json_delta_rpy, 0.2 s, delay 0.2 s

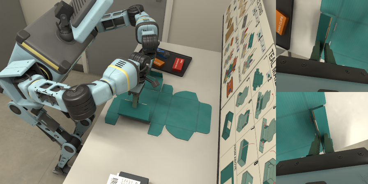R 522 -132 116, 1 -21 -98, -1 -98 21, 14. L 524 128 114, 0 22 -98, -2 -97 -22, 14. Base. Camera 702 -868 893, -17 71 -68, 96 26 4

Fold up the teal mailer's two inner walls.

{"right": {"position": {"x": 0.0, "y": -24.7, "z": -0.1}, "rotation": {"roll": 6.7, "pitch": -0.3, "yaw": 0.1}, "grip": 0.47}, "left": {"position": {"x": 0.3, "y": 24.6, "z": -0.3}, "rotation": {"roll": -7.1, "pitch": -0.4, "yaw": 0.0}, "grip": 0.47}}
